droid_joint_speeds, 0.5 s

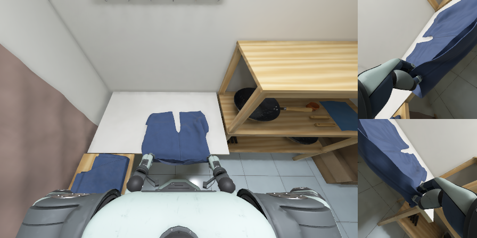R joints 10 53 81 125 -74 40 -157, 288 -180 42, 24 1 -97, 97 10 24, 0, tips 15 42 101, 20 53 107, 5 51 106, -10 43 103. L joints 7 49 86 126 -74 40 -161, 296 158 49, 25 -3 -97, -96 10 -25, 0, tips 14 -44 99, 20 -51 105, 5 -48 105, -10 -43 102. Torso joints 796. Base. Head 0 57. Camera 120 0 776, 54 0 -84, 0 -100 0

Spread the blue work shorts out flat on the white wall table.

[0.43, 0.13, 0.14, 0.22, 0.43, 0.53, 0.23, 1.00, 0.000, 0.000, 0.000, 0.000, 0.000, 0.000, 0.000, 0.000, 0.000, 0.000, 0.000, 0.000, 0.38, 0.13, 0.19, 0.22, 0.39, 0.53, 0.20, 1.00, 0.000, 0.000, 0.000, 0.000, 0.000, 0.000, 0.000, 0.000, 0.000, 0.000, 0.000, 0.000, 0.002, 0.000, 0.000, 0.000, 0.00, 0.00]
